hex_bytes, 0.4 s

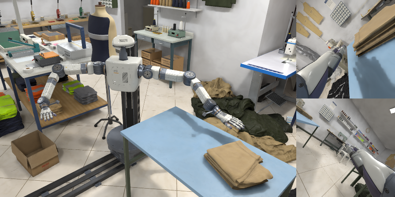R -727 981 1487, 28 79 -55, 36 -61 -70, 30, tips 56 104 75, 27 144 97, 4 154 102, -17 142 101, -40 124 84. L 560 953 1352, 37 89 -28, -56 45 70, 30, tips 56 -104 74, 27 -144 96, 4 -153 102, -18 -145 98, -40 -123 85. Base. Camera 1725, 0 46 89, 100 0 0

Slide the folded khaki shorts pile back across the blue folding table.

800800800800800800AF58008008008008008008008008008008008008008008008327F151A8688D88B1B13800800800800800800800800800800800800800800800800800800
